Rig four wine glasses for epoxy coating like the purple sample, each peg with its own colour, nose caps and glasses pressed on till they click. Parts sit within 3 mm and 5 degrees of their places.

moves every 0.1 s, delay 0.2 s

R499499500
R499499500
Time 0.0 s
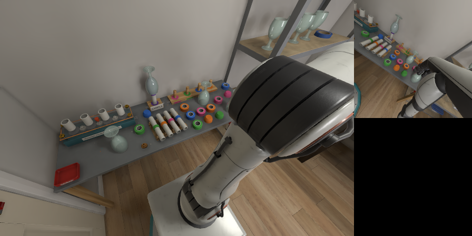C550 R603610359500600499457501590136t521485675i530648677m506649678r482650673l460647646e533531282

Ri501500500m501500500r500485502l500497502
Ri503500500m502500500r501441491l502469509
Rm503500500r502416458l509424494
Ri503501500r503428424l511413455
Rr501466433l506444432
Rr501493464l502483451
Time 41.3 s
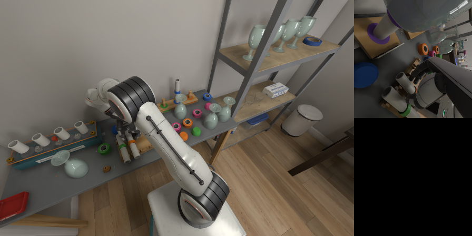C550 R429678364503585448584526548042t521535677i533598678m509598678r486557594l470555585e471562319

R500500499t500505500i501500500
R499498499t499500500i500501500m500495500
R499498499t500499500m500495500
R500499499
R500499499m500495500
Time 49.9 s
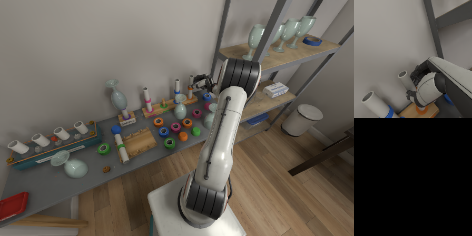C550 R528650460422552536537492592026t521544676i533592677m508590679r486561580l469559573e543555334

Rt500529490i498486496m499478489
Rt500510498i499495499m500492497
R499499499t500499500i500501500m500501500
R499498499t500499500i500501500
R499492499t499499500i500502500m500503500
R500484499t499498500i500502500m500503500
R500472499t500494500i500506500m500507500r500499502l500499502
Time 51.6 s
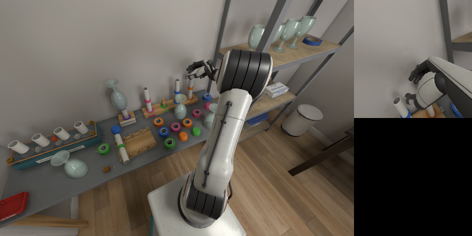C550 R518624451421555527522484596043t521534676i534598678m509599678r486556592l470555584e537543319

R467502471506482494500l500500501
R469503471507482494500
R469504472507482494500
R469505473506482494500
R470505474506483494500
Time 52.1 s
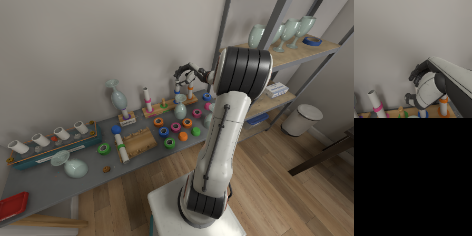C550 R500625434423563511489471595044t521534676i534598678m509599678r486557594l469555585e533540315

R470505474506483494500
R471505474506483494500
R471505474506482493500
R471506475506482493500
R471506475506483494500
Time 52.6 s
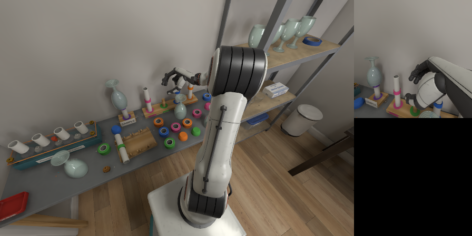C550 R484629419431573496457464583044t521534676i534598678m509599678r486557594l469555585e530539314

R471506475506483494500
R471506475507483494500
R471507475507483494500
R471508474506483494500
R472508474506483493500
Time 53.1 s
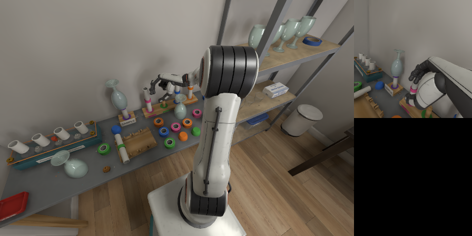C550 R469633406445582486429463559044t521534676i534598678m509599678r486557594l469555585e525538313

R471508474506483493500
R470508474506483494500
R471509474506484494500
R471510474506484494500
R470510473506483494500
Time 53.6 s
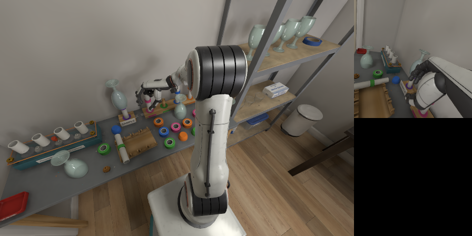C550 R454638391462591481410468529044t521534676i534598678m509599678r486557594l469555585e518538312

R470511472506483494500
R470512471507484494500
R470513471507484494500
R469515471506484494500
R469517470506484494500
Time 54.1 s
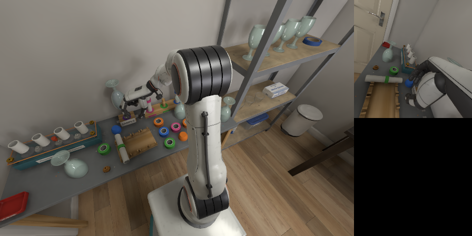C550 R439645377480597484402479495044t521534676i534598678m509599678r486557594l469555585e511538310

R469520469506484494500
R469522470506485494500
R473524474505487495500
R480524479504489496500
R488519487503492498500
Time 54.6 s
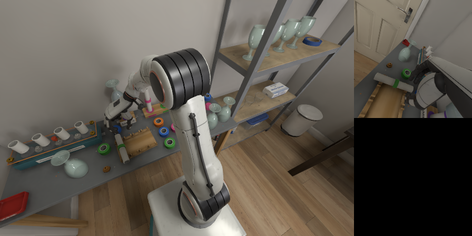C550 R422656362498600492407495464044t521534676i534598678m509599678r486557594l469555585e500540310

R494514493502495499500
R499508497
hold
R502498500500500501500
hold
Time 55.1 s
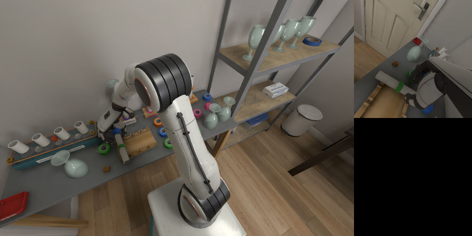C550 R416666355504600498413503451044t521534676i534598678m509599678r486557594l469555585e493543312

R501500500
R501504499
R500509497501499501500
R500515496
R500520496501499501500
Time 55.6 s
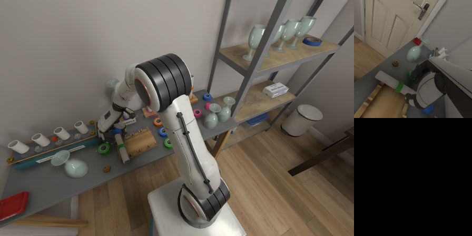C550 R416667355504600498413502451044t521534676i534598678m509599678r486557594l469555585e493543312

R500519498
R500516499
R501513500
R502509500t500502500i500498500m500497500
R502504500t500504500i500496500m500495500
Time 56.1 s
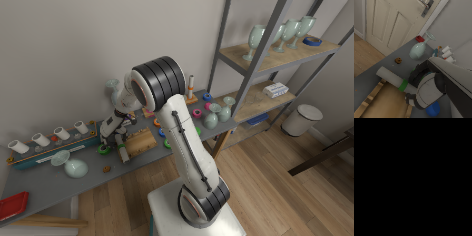C550 R415677354503600499413502450044t521534676i534598678m509599678r486557594l469555585e490546315

R502501500i500496500
R502499500t500503500i500495500m500495500
R503499500t500503500i500495500m500495500
Rt500503500i500495500m500495500
Rt500503500i500501500m501500500
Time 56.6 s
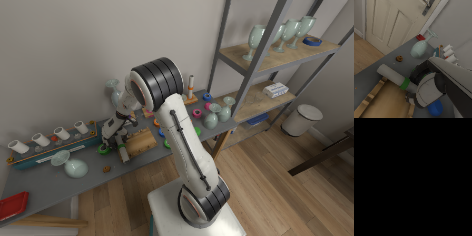C550 R415680354502600499413501450035t521538676i534594678m509594678r486557594l469555585e489547316

R502498500t501506499i499497499m500497499r500500499l501500499
Rt502524493i498488496m500489495r500500496l501501497
R501493500t504537486i497479493m499480491l501501496
R501485499t503530490i498484495m499484493r500500496l501501496
R501476499t503532489i498483495m499483493r500500496l501501496
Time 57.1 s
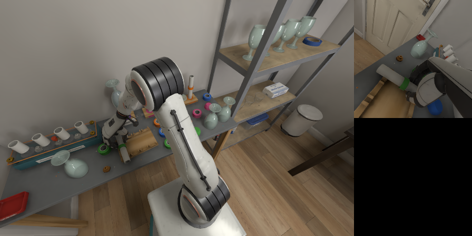C550 R416679355502600499413501450028t522541676i534591678m509591678r486557593l470556584e489547316

R501471499t502529490i498484495m499484494r500500496
R500474500t503532489i497483495m499483494r500500496l500501497
R501481500t503536486i497481494m499481492r499501496l500500497
R501490500t504541484i497479493m498479491r499501496l500501497
R501496500t504543482i497478492m498478490r500501496l500501497
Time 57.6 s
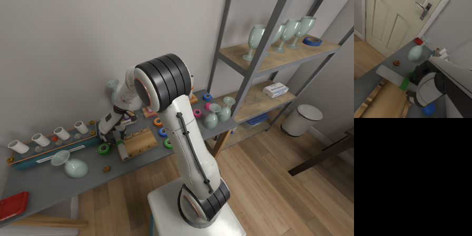C550 R416668355502600499413501450027t522542676i534590678m509590678r486557586l470557578e493543312

Rr500501496l500501497
Rt505542483l500501497
Rm500478490r499502498
hold
R502499500
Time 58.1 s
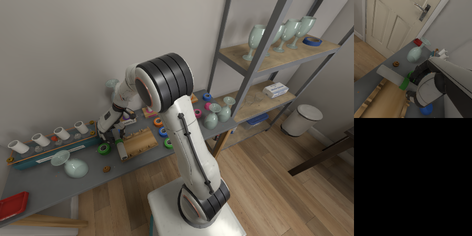C550 R416666355502600499413502450026t521543676i533590678m508590678r486559581l469559573e494542311

R503499500
hold
hold
hold
R504496498498503500500
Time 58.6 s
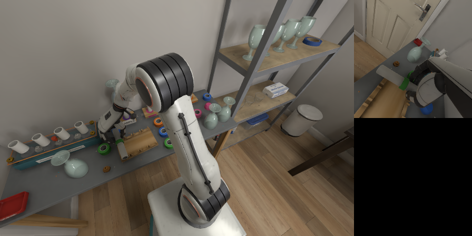C550 R416666355502600499413501450026t522542676i533590678m509590678r486560580l469559572e494542311

R506493497495506499500
R509490497493509499500
R510489497492511499500
R513488499491513499500
R514487500490514498500
R514487501489515498500
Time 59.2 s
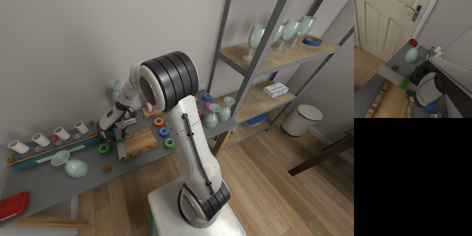C550 R419662353503599489408498462026t522542676i533590678m509590678r486560580l469559572e497541310

R514488502489515498500
R514489504488515498500
R514489505488515499500
R514490505489514499500
R514491506489514498500
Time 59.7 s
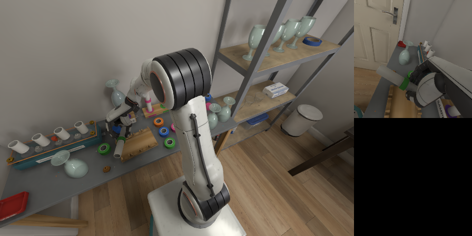C550 R426656353500595468401496490026t522542676i533590678m509590678r486560580l469559572e502539309

R513491507488514498500
R513491507488514499500
R513492507488514499500
R513493508488514499500
R513493508487514499500
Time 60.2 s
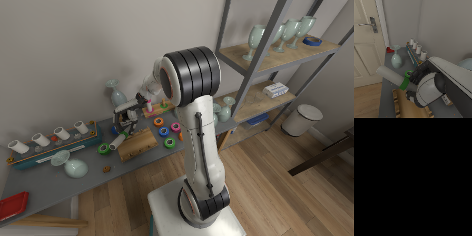C550 R433651356490586449402499519026t521542676i533590678m509590678r486560580l469559572e507538310

R513493508487513499500
R513494509488513499500
R512494509488513499500
R512494508487513499500
R512495508487513499500
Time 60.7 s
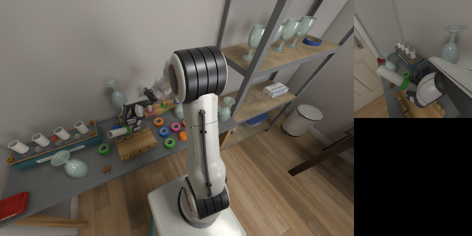C550 R438647360475572435410508543026t521542676i533590678m509590678r486560580l469559572e511539313

R512495508487513500500
R512495508486513500500
R511496508487513500500
R511496509487513500500
R511496508486512501500
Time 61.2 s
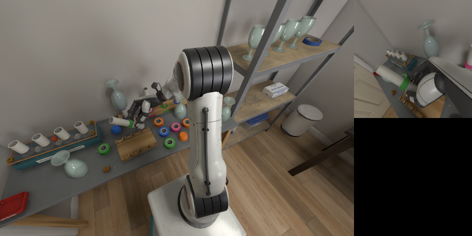C550 R444643364458554427424523561026t521542676i533590678m509590678r486560580l469559572e514539315

R511496508486512501500t504542482r500501499
R511496508487512500500
R511496507487512501500
R511497508486512501500
R510497508486511501500
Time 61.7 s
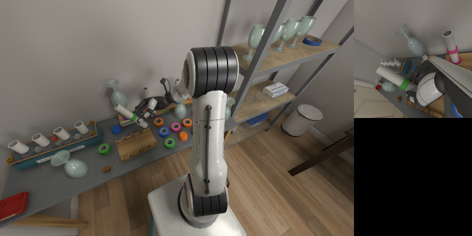C550 R448640369440534428440539569026t521543676i533590678m509590678r486560579l469559572e518540317

R509497507486511502500
R510497507486512502500
R510497507486512502500
R509497507486511502500
R509497507485511502500
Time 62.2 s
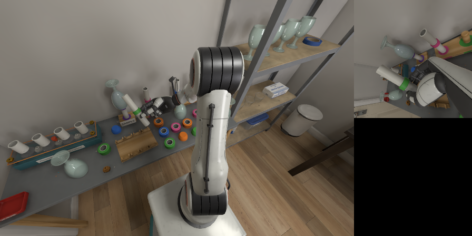C550 R453638374423513437454557568026t521543676i533590678m509590678r486561579l469559572e521541318

R509497507485511503500
R509497507486511503500
R507498506487510503500
R505498504492506502500
hold
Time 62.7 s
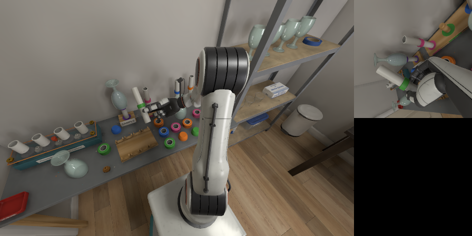C550 R457636380411494455465573559026t521543676i533590678m509590678r486561579l469559572e524541318

R500499499500500500500
hold
R500499499499501500500
R503498502494504502500
R507497506488508503500
